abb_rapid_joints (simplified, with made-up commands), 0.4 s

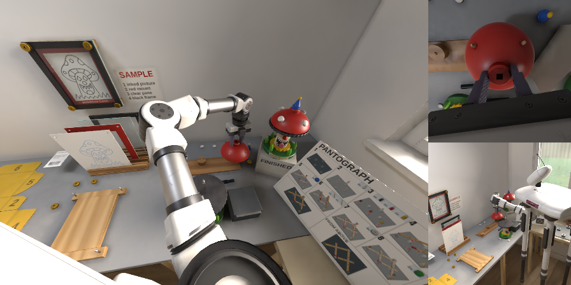R joints -51 110 105 88 69 77 -68, 800 84 917, 0 1 -100, 59 -81 -1, 39. Torso joints 618. Base. Head 18 43. Camera 250 26 1416, 70 23 -68, 31 -95 0
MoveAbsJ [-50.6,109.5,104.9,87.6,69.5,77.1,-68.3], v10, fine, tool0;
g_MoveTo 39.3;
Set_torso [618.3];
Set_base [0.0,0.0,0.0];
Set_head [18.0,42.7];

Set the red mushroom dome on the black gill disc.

MoveAbsJ [-59.4,110.1,89.2,102.3,70.3,86.8,-78.6], v300, fine, tool0;
g_MoveTo 29.3;
Set_base [-0.1,0.0,0.0];
